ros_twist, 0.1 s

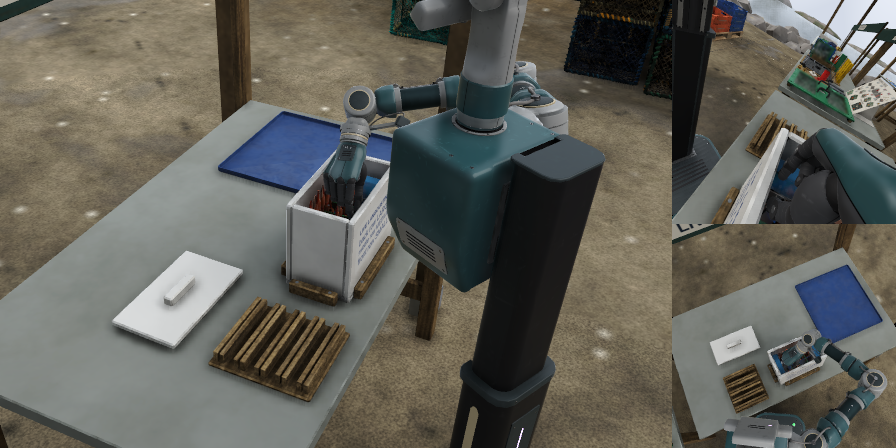R 399 -74 196, -22 3 -98, -47 87 13, 11, tips 15 28 124, 15 65 125, 6 43 74, -10 40 66, -21 39 60. Base. Camera -558 764 1063, 63 -52 -58, -61 -79 4

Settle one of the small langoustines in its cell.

twist: {linear: {x: 0.002, y: 0.001, z: -0.097}, angular: {x: 0.00, y: 0.00, z: 0.00}}
gripper: {position: 0.011}
thumb: {thumb_x: 0.000, thumb_y: 0.000, thumb_z: 0.000}
index: {index_x: 0.000, index_y: 0.000, index_z: 0.000}
middle: {middle_x: 0.000, middle_y: 0.000, middle_z: 0.000}
ring: {ring_x: 0.000, ring_y: 0.000, ring_z: 0.000}
little: {little_x: 0.000, little_y: 0.000, little_z: 0.000}
cmd_vel: {linear: {x: 0.000, y: 0.000}, angular: {z: 0.00}}
